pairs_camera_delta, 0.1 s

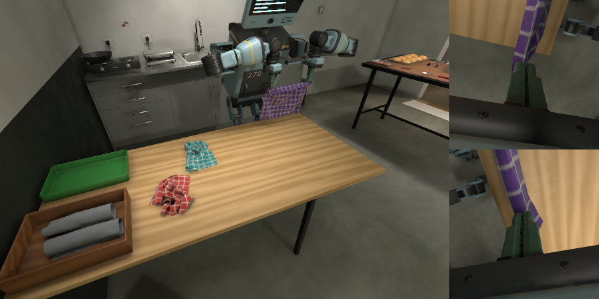R 253 -346 1166, 9 80 59, 35 53 -77, 2. L 485 -407 1236, -2 82 57, -36 -54 76, 2. Base. Camera 681, -4 -81 -59

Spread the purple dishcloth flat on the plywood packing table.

R: position x=+0 y=+1 z=+0 rotation rx=+0.3 ry=-0.2 rz=+0.2 grip=+2 | L: position x=+0 y=+1 z=+0 rotation rx=+0.4 ry=+0.0 rz=+0.1 grip=-2
